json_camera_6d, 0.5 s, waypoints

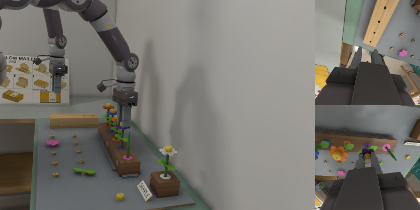R -124 64 1058, -9 96 25, 59 25 -76, 22. L -470 -71 1354, -10 97 24, 51 26 -82, 33. Base. Camera 491, 10 -96 -25
{"right": {"position": [-0.124, 0.064, 1.058], "rotation": [0.801, -0.079, 0.594, 0.592, 0.254, -0.765], "gripper": 0.022}, "left": {"position": [-0.470, -0.071, 1.354], "rotation": [0.854, -0.039, 0.518, 0.510, 0.257, -0.821], "gripper": 0.033}, "base": [0.000, 0.000, 0.000]}

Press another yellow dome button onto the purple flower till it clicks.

{"right": {"position": [-0.123, 0.062, 1.058], "rotation": [0.800, -0.068, 0.597, 0.592, 0.253, -0.765], "gripper": 0.000}, "left": {"position": [-0.469, -0.071, 1.354], "rotation": [0.861, -0.036, 0.507, 0.498, 0.257, -0.828], "gripper": 0.033}, "base": [0.001, 0.000, 0.000]}
